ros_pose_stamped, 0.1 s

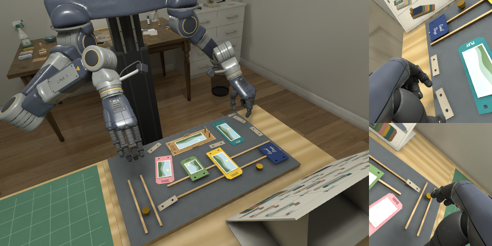R 469 -154 160, 0 0 -100, 100 0 0, 96, tips 15 -12 123, 21 106 124, 4 106 125, -13 107 122, -28 104 102. L 400 289 62, 0 0 -100, -97 -24 0, 33, tips 15 -14 124, 15 -80 125, 6 -44 74, -10 -40 66, -22 -39 60. Base. Camera 955 -198 571, -73 31 -61, 44 90 -6
right_pose: {position: {x: 0.4693, y: -0.1537, z: 0.1595}, orientation: {x: -0.707, y: -0.707, z: 0.001, w: 0.001}}
right_gripper: {position: 0.0960}
right_thumb: {thumb_x: 0.0149, thumb_y: -0.0120, thumb_z: 0.1231}
right_index: {index_x: 0.0211, index_y: 0.1056, index_z: 0.1242}
right_middle: {middle_x: 0.0039, middle_y: 0.1063, middle_z: 0.1253}
right_ring: {ring_x: -0.0126, ring_y: 0.1067, ring_z: 0.1216}
right_little: {little_x: -0.0282, little_y: 0.1044, little_z: 0.1022}
left_pose: {position: {x: 0.3999, y: 0.2888, z: 0.0617}, orientation: {x: -0.789, y: 0.615, z: 0.001, w: 0.000}}
left_gripper: {position: 0.0329}
left_thumb: {thumb_x: 0.0147, thumb_y: -0.0137, thumb_z: 0.1242}
left_index: {index_x: 0.0155, index_y: -0.0797, index_z: 0.1252}
left_middle: {middle_x: 0.0061, middle_y: -0.0435, middle_z: 0.0745}
left_ring: {ring_x: -0.0097, ring_y: -0.0402, ring_z: 0.0664}
left_little: {little_x: -0.0215, little_y: -0.0391, little_z: 0.0598}
base: {forward: 0.0000, left: 0.0000, turn_left: 0.000}

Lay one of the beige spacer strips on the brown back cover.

right_pose: {position: {x: 0.4693, y: -0.1539, z: 0.1595}, orientation: {x: -0.707, y: -0.707, z: 0.001, w: 0.000}}
left_pose: {position: {x: 0.4000, y: 0.2884, z: 0.0542}, orientation: {x: -0.789, y: 0.615, z: 0.001, w: 0.000}}
left_gripper: {position: 0.0327}
left_thumb: {thumb_x: 0.0145, thumb_y: -0.0141, thumb_z: 0.1244}
left_index: {index_x: 0.0154, index_y: -0.0799, index_z: 0.1252}
left_middle: {middle_x: 0.0061, middle_y: -0.0438, middle_z: 0.0749}
left_ring: {ring_x: -0.0098, ring_y: -0.0409, ring_z: 0.0663}
left_little: {little_x: -0.0213, little_y: -0.0390, little_z: 0.0593}
base: {forward: 0.0000, left: 0.0001, turn_left: 0.000}
